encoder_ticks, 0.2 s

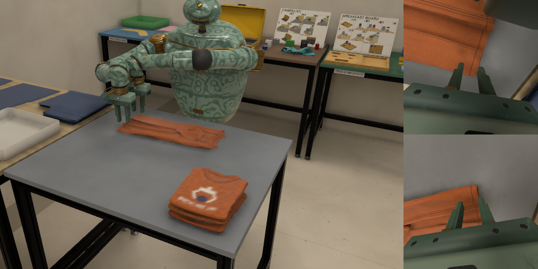R joints 87 29 -62 92 129 -140 -74, 564 -157 49, -4 1 -100, 8 -100 -1, 31. L joints 117 -18 -101 73 131 -96 123, 445 -164 50, 3 1 -100, 9 -100 -1, 30. Torso joints 182. Base. Camera 1673 699 686, -81 -36 -45, -42 91 3
3035,2379,1346,3095,3517,450,1209,31,3377,1841,897,2877,3542,957,3447,30,182,0,0,2048

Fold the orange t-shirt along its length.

3028,2379,1348,3096,3509,453,1206,31,3369,1835,893,2870,3533,963,3444,30,182,0,0,2048
